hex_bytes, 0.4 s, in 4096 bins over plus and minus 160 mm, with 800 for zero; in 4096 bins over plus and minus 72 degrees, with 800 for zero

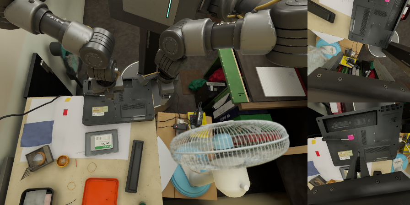R -113 650 284, 0 100 0, 98 0 20, 10. L 91 602 294, 0 100 0, -11 0 99, 92. Base. Camera 1529, 9 92 37, 99 -10 0

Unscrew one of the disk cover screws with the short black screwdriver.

7F680A88F800800800FFF8008008008008008002A0800800800
